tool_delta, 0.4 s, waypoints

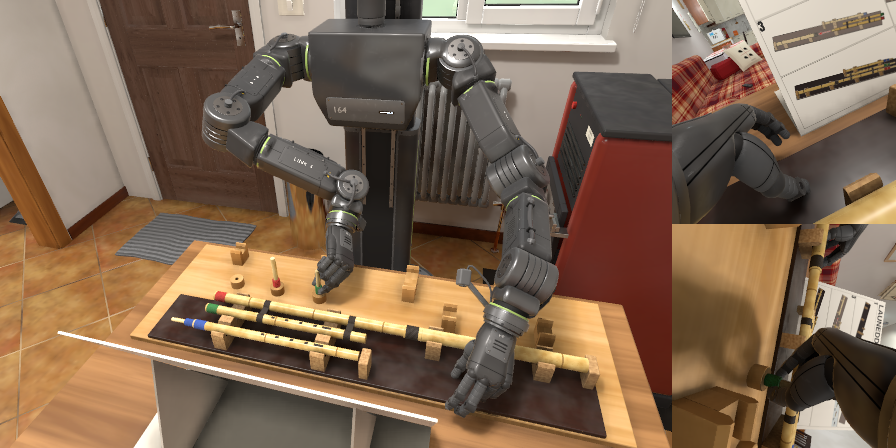R -57 584 625, -66 68 -32, 44 0 -90, 5, tips 12 26 105, 13 51 106, 6 36 62, -8 34 55, -18 33 50. L 158 595 399, -39 92 0, 27 12 96, 51, tips 13 -7 105, 20 -71 105, 5 -71 105, -8 -34 55, -18 -33 50. Base. Camera 632, -3 57 82, 100 4 0

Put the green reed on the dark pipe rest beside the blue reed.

R502502503500500500495t501507497i501490497m500500497r500500497l500500498 L497501509501500501501t494501500i500500500m500501500r500500500l500500500
